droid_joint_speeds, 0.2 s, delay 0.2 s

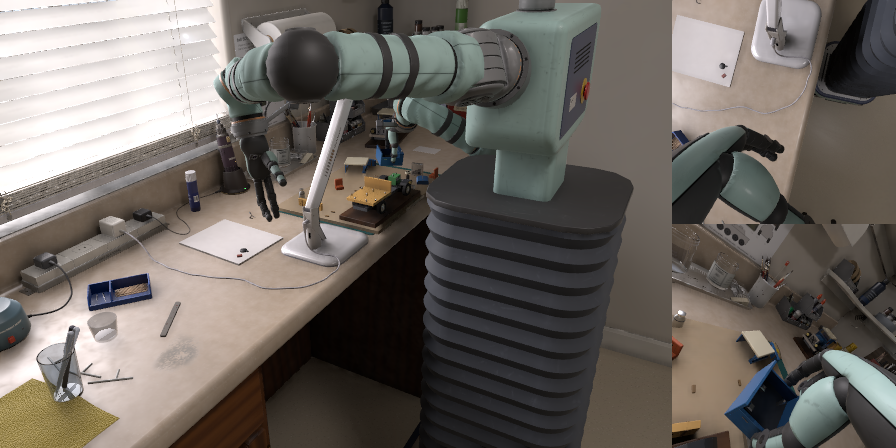R joints 9 12 -25 122 23 -137 119, 392 -219 110, 14 -5 -99, 63 -76 13, 34, tips 13 8 105, 13 71 105, 5 37 53. L joints 68 89 -76 112 134 -114 46, 299 399 231, -71 41 -57, -49 29 82, 81, tips 13 10 103, 18 -89 104, 3 -90 105. Torso joints 408. Base. Camera -273 1112 612, 49 -76 -43, -85 -52 -4

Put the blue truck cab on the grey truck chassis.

[0.18, 0.29, -0.38, 0.20, 0.56, 0.31, -0.68, 0.77, 0.000, 0.000, 0.000, 0.000, 0.000, 0.000, 0.000, 0.000, 0.000, 0.00, -0.01, 0.00, -0.01, 0.00, 0.00, 0.00, 0.00, 0.000, 0.000, 0.000, 0.000, 0.000, 0.000, 0.000, 0.000, 0.000, 0.001, 0.000, 0.000, 0.00]
